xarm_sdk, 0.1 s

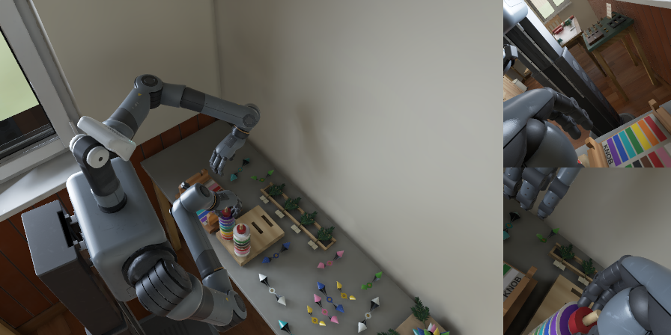R 378 109 196, 0 -1 -100, 99 12 0, 27, tips 17 25 123, 25 68 124, 6 68 124, -14 62 121. L 457 281 232, -9 2 -100, 95 31 -8, 63, tips 16 -7 124, 27 -87 124, 6 -87 125, -16 -87 121. Camera 68 -662 1479, 29 55 -78, 88 -48 -1
right.set_servo_cartesian([378.4, 109.2, 195.6, 179.8, 0.4, 96.6])
right.set_gripper_position(237)
right.move_thumb(16.6, 25.1, 123.0)
right.move_index(25.5, 68.4, 124.4)
right.move_middle(5.6, 68.4, 124.2)
right.move_ring(-13.9, 62.2, 121.0)
left.set_servo_cartesian([456.5, 281.0, 232.1, -175.3, -2.4, 107.9])
left.set_gripper_position(558)
left.move_thumb(16.4, -7.2, 123.5)
left.move_index(27.2, -86.7, 124.4)
left.move_middle(5.6, -86.8, 124.5)
left.move_ring(-16.2, -87.0, 121.1)

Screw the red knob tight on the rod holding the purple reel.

right.set_servo_cartesian([378.0, 108.9, 194.8, 180.0, 0.3, 104.2])
right.set_gripper_position(258)
right.move_thumb(16.6, 23.7, 123.0)
right.move_index(25.5, 70.3, 124.4)
right.move_middle(5.6, 70.3, 124.2)
right.move_ring(-13.9, 64.7, 121.0)
left.set_servo_cartesian([461.1, 268.7, 226.3, -171.6, -5.7, 115.2])
left.set_gripper_position(695)
left.move_thumb(16.4, 0.8, 123.4)
left.move_index(27.5, -94.2, 124.3)
left.move_middle(5.6, -94.4, 124.2)
left.move_ring(-16.6, -94.0, 121.0)
